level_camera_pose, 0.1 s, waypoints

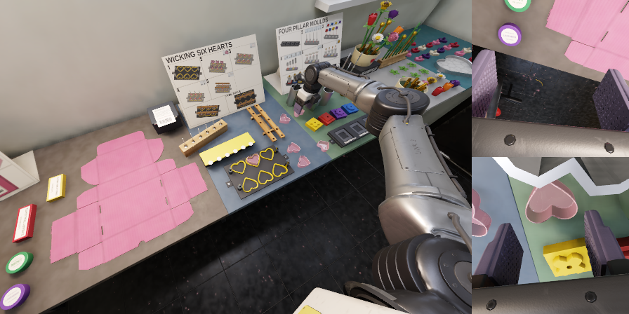R 319 564 631, 0 100 0, 85 0 53, 61. L -603 357 49, 0 100 0, 79 0 61, 94. Camera 1399, 0 85 53, 100 0 0
R580641408500600500585500553061 L349589262500600500579500561094

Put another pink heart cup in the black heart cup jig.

R580643408500600500585500553061 L349589262500600500579500562094
